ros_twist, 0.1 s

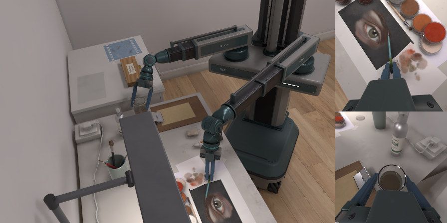R 583 -492 66, 69 6 -72, 9 -100 0, 74. L 803 -6 15, 35 9 -93, 25 -97 0, 7. Camera 1503 309 1097, -61 -42 -67, -49 87 -10

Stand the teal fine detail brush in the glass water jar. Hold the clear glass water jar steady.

right_twist: {linear: {x: -0.001, y: -0.003, z: 0.003}, angular: {x: 0.00, y: 0.00, z: 0.00}}
right_gripper: {position: 0.039}
left_twist: {linear: {x: 0.000, y: 0.000, z: 0.000}, angular: {x: 0.00, y: 0.01, z: 0.04}}
left_gripper: {position: 0.004}
